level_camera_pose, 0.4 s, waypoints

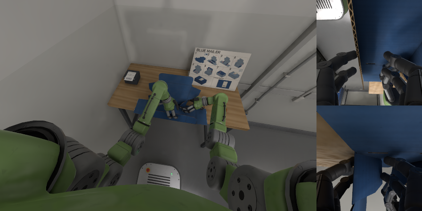R 191 678 465, -82 54 20, -20 4 -98, 48, tips 18 -30 147, 18 35 145, -18 30 146, -18 -30 146. L 117 649 378, 42 90 -9, 19 1 98, 47, tips 18 34 146, 18 -29 145, -18 -33 146, -18 34 147. Base. Head 8 56. Camera 1579, 0 83 56, 100 0 0
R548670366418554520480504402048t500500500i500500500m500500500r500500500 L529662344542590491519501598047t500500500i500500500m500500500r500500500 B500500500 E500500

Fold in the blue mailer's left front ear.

R547675365419554520480507402033t500500499i500494502m500502500 L509667339545588486521504598050i500496501
